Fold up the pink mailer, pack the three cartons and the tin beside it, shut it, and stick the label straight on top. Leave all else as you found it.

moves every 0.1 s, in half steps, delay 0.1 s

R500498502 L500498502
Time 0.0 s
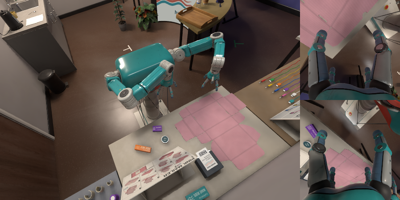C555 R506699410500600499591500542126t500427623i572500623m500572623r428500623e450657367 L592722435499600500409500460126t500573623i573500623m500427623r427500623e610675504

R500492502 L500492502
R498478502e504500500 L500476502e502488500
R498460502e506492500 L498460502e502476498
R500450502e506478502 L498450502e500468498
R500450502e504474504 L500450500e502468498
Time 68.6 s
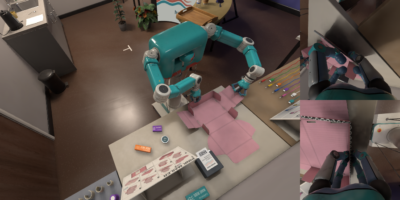C555 R561741409511597479531517594001t500493622i507500623m500507622r492500623e497672382 L639740420458588479580547538008t500503625i519500591m500481591r481500591e670692503

L426430465e487470451
L418446462
L422464464t500488494
L430478467t500487493
L446488476t500485492i500500501
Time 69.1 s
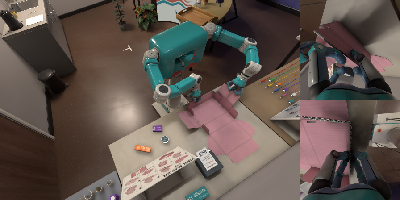C555 R561741409511597479531517594001t500493622i507500623m500507622r492500623e497672382 L621723411459589480580546539015t500509627i519500591m500481591r480500591e666685490

L471494488t500480489
L508504507t500481490
L552516528t500479488
L583526542t500479488r500500501
Ri466501470r534501469 L589534542t500480488
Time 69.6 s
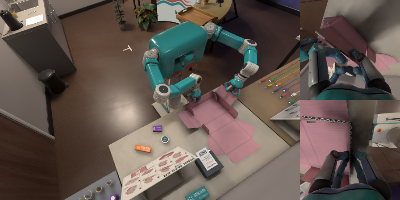C555 R561741409512597479531517594001t500493622i507500623m500507622r492500623e497672382 L619723410459589480580546538015t500509627i519500591m500481591r480500590e665686488

L583532538t500480487
L576524535500500496500t500480486e521496546
L566506531505498492500t500480486
L554486526507498486500t500482487
L537482519507500488500t500498499
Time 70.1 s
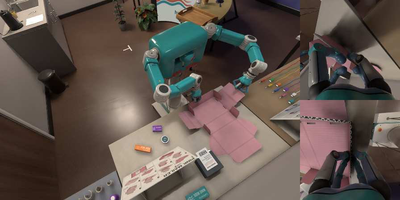C555 R561741409512597479531517594001t500493622i506500623m500507622r492500623e497672382 L640730421461590481581544539000t500492618i519500591m500481591r481500591e672686502

L515490509t500510508
L504496502500500498500t500512509i500500499
L500498500500500498500t500511507
hold
Rt500511493i479501486m500480486r522501485 L500492504502498494500
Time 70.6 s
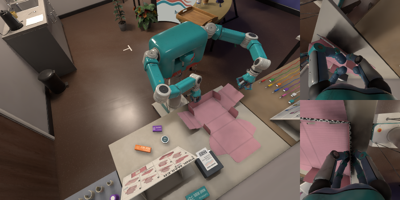C555 R561741409512597479531517594001t500493622i507500623m500507622r492500623e497672382 L646728423466593483584538540002t500496621i519500591m500481591r481500591e673683503

R498502500t500501499i498500499m500498499r502500499 L505476510507496482500
R498500500t500499500i501500500m500501500r499500500 L506466500510506473500
R498500500t500498500i502500500m500502500r497500500 L498466470508524469500
R498498500t500497500i503500500m500503500r496500500 L490472445508542467500
R496490502t500493500i509500499m500508500r492500500 L485480433510556467500
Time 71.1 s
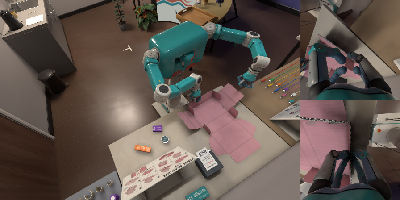C555 R561741409511597479531517594005t500491622i509500624m500509623r490500623e497672382 L647722421482598490591520536006t500500623i519500591m500481591r481500591e671677497

R496470506t500482500i519500498m500518499r482500499 L481488430510562471500
R493438514t500475500i526500498m500525499r477500499 L477492432505564484500
R493434516t500474501i528500500m500528500r473500500 L480494446500552496500
R495464510t500476501i526500501m500526501r474500501 L490498475498526498500
hold
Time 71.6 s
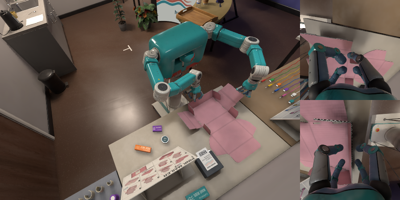C555 R560731411511597479531517594053t500466623i532500622m500532623r469500623e496666381 L642720404499600501599501483006t500500623i519500591m500481591r481500591e657672474

Rt500492500r490500500
hold
R500496502
hold
L500496502
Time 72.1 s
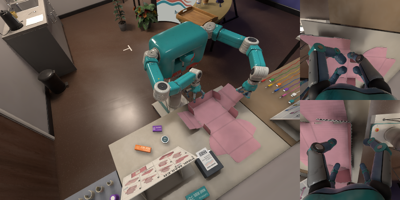C555 R560730411511597479531517594085t500451623i549500623m500549623r451500623e496665381 L642720403500600500598500481006t500500623i519500591m500481591r481500591e657672474

hold
hold
Li500500501
Lt500509504i502500509m500498508r498500508
Lt500532508i515500525m500485524r485500524
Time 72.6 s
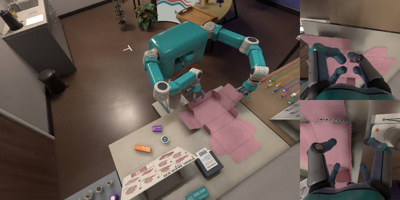C555 R560730411511597479531517594085t500451623i549500623m500549623r451500623e496665381 L642720403500600500598500481006t500500623i519500591m500481591r481500591e657672474

Lt500556505i537500532m500463532r463500532
Lt500560498i545500524m500455524r455500524
Lt500541494i540500509m500460509r460500509
Lt500523493
hold
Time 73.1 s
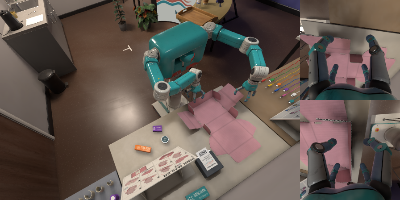C555 R560730411511597479531517594085t500451623i549500623m500549623r451500623e496665381 L642720403500600500598500481113t500563627i563500625m500437625r437500625e657672474

Li503500499
R502496498502500500500 L498498500500502500500t500498500i498500500m500503500r503500500
R526488480512498505500 L491498483500510500500t500488500i489500500m500512500r512500500
R551480460523496512500 L480500465500516500500t500488500i489500500r512500500
R572490443527496514500 L473504452500512500500t500490499i490500499m500510499r511500499
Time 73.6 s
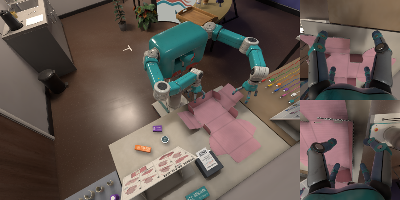C555 R562729410509598483530514594085t500451623i549500623m500549623r451500623e497665381 L642720402500600500597500478122t500568624i568500624m500433624r433500624e655672472

R585508434525498512500 L470506450t500493499i491500499m500510499r510500499
R577538439516500507500 L469508452t500495500i490500500m500511500r511500500
R560562450504500502500 L471508454t500495500i489500500m500512500r512500500
R538576467 L473510460496502498500t500494500i488500500m500512500r513500500
R521578481 L474514468492502497500t500493500i489500500m500512500r512500500
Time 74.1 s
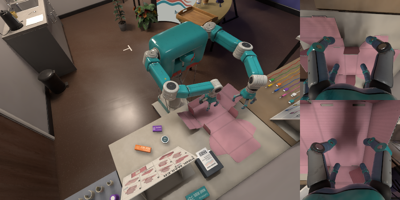C555 R582736394500600501528499596085t500451623i549500623m500549623r451500623e511672386 L634723388500600500596500473092t500555623i552500623m500450623r450500623e639671460

R511566491 L480516476490500499500t500492500i488500500m500512500r512500500
R504550496e509524509 L483514483490498499500t500492500i488500500m500512500r511500500
R500534498 L489514489t500491500i490500500m500505500r505500500
R498524502 L494514496t500490500i495500500m500505500r504500500
R498518502 L498508500t500488500i496500500
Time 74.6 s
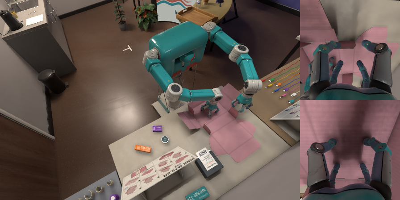C555 R585753391500600500528500596085t500451623i549500623m500549623r451500623e515681389 L629727381501600494596498472064t500544623i536500623m500466623r466500623e633673457

R498524502 Lt500495499i490500498m500511498r510500498
L500500498t500498500i498500500m500501500r501500500
Ri499500501 Lt500495499i494500499m500506499r506500499
Lt500497501i503500501m500496501r497500501
Lt500498500i503500500
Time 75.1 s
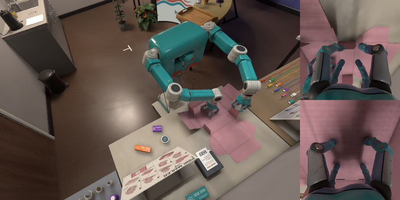C555 R585753391500600500528500596085t500451623i550500622m500549623r451500623e516681390 L629729381501600493596497472049t500534623i529500623m500471623r471500623e632674457

hold
Ri498500502r499500501 Lm500498500
Rm500501501 L502498498
L504500496
hold
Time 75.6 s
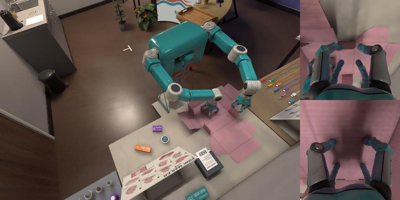C555 R585753391500600500528500596085t500451623i550500623m500549623r451500623e516681390 L629729381501600493596497472050t500532623i532500623m500468623r469500623e632674457

R496524502
Rr498500501
Ri497500502
L500508498498500500500t500495500i496500500m500505500r505500500
L502530498496500498500
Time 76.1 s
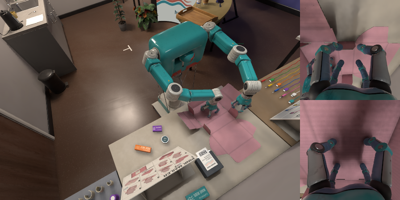C555 R585753391500600501528499596085t500451623i550500623m500549623r451500623e516681390 L629729381501600493596497472050t500532623i532500623m500468623r469500623e632674456

L504548498t500495500i496500500m500505500r505500500
L502552498t500495500i496500500m500505500r505500500
L500546498498500500500t500495500i496500500m500505500r505500500
Rr497500501 L498534498t500495500i496500500m500505500r505500500
Ri496500502 L500522500498500500500t500495500i496500500m500505500r505500500
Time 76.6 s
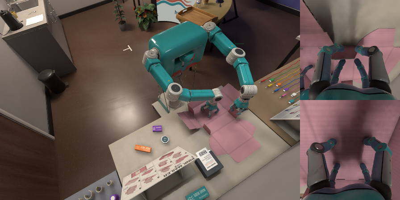C555 R585753391500600501528499596085t500451623i550500623m500549623r451500623e516681390 L629740380502600491596496473036t500524623i526500623m500475623r476500623e631680457

L500508498498500500500t500495500i496500500m500505500r505500500
Lt500495500i496500500m500505500r505500500
Lt500495500i495500500m500505500r506500500
Ri496500501 Lt500495500i495500500m500505500r506500500
Rm500502500 Lt500495500i495500500m500505500r506500500
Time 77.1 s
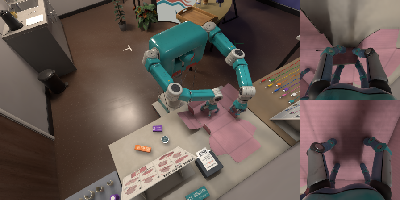C555 R585753391500600500528500596085t500451623i550500623m500549623r451500623e516681390 L629743380502599490596495473021t500517623i521500623m500482623r482500623e631682457

Lt500495500i495500500m500506500r506500500
Rr496500500 Lt500495500i495500500m500506500r506500500
Lt500495500i495500500m500506499r506500499
Ri495500501 Lt500495500i495500500m500506499r507500499
Rm500502500 Lt500500499i495500500m500506500r501500499
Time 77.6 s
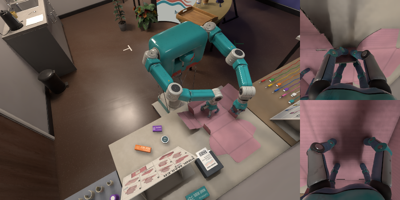C555 R585753391500600500528500596085t500451623i550500623m500549623r451500623e516681390 L629743380502599490596495473007t500510624i514500623m500489624r490500624e631682457

Lt500501499i495500500m500501500
L500500502i494500500m500500499
Rm500502500 L498500504504500500500t500495498i496500498m500506497r507500497
Rr496500501 L495496508506500498500t500490496i491500494m500513493r513500494
L491492509t500487494i486500490m500518490r519500490
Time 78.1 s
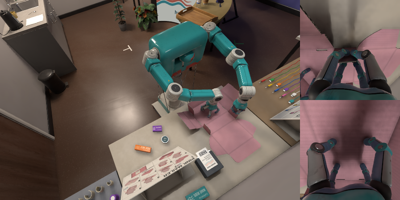C555 R585753391500600501528500596085t500451623i550500623m500549623r451500623e516681390 L629743381502600491596496473006t500510623i509500624m500491624r490500624e631682457

L491490515498500496500t500488493i485500490m500518489r518500489e531492510
Ri494500502r495500501 L488488523491500491500
L484486529485500489500
L481488535481500489500t500489494r517500490
L479490537479500488500
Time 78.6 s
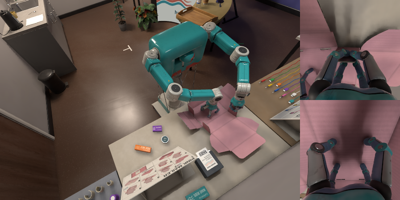C555 R586753392500600501527500596086t500451623i550500623m500550623r451500623e516681390 L626740385509598485596488473002t500508623i509500623m500492623r492500623e641680462

L477494538481500489500
Ri493500501m500499500 L475500540483500491500
Ri492500501 L475506540484502493500
L477512538488502495500
Rm500498500 L477518534490500495500
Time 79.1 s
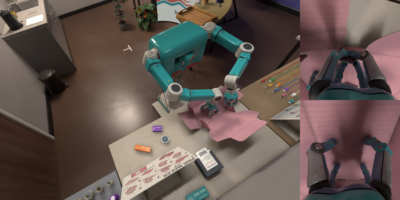C555 R586753392500600500527500596087t500451623i550500623m500550623r451500623e516681390 L621738393519592465593472477002t500508623i509500623m500493623r492500623e652681471

L480522531492500495500
L484524527494500496500
Ri492500502 L488524523494500496500
L491524519496500498500
L493520514498500498500
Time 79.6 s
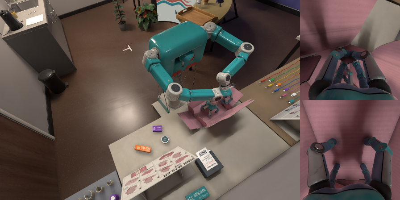C555 R585753392500600500527500596086t500451623i550500623m500550623r450500623e516681390 L617741400524586456591465481001t500508623i508500623m500493623r493500623e655684474

hold
hold
Ri492500501
Rm500500501 L500510502
Rm500500501r497500501 L498512504
Rm500500501 L495514510
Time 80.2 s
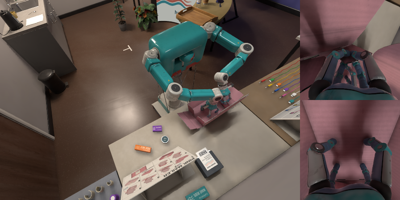C555 R585753392500600500527500596085t500451623i550500623m500549623r450500623e516681390 L616742402525585454591463481001t500508623i508500623m500493623r493500623e655686475

Rm500501500 L493516512i485500490m499517490
Rm500500499 L493518508
R496516500 L496516506
R496498506498498500500
R491466511r498500501 L500510502
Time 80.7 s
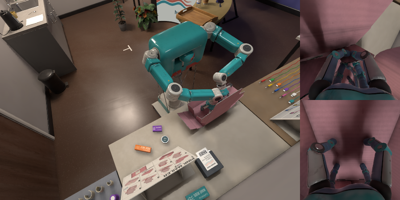C555 R585753392500600500527500596085t500451623i549500623m500549623r449500623e516681390 L615744403525585454591463481001t500508623i508500622m500493623r493500623e655687475

R483420515i496500501m500500501r501500500
R466394524i504500500r503500500e460436475
R447396538i506500499r503500499e448434474
R432424553i506500499e441452478 Lm499517489r515500491
R421466561e441478482
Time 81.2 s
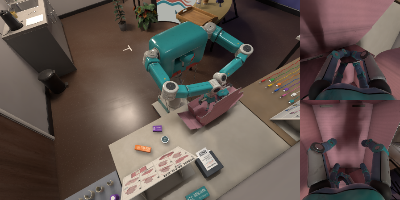C555 R578733398500600499526501597085t500451623i546500624m500549623r449500624e507669385 L615745403525585454591463481001t500508623i508500622m500493623r493500623e655687475

R430514549e451504486
R454560523
R482570495
R502542476
R512512469 Lm499517489r515500492
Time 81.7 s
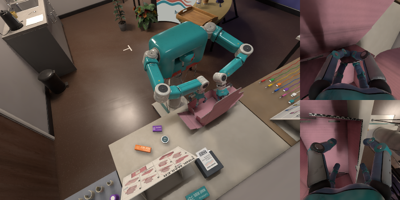C555 R563739406500600499526501597085t500451623i549500623m500549623r450500623e497672382 L615745403525585454591463481001t500508623i508500622m500493623r493500623e655687475

R512500471 Lm499517489
R508498478 Lm499517489
R503498488 Lm499517489
R500498498 Lm499517489
R498498506500500500500m500499499 Lm499517489
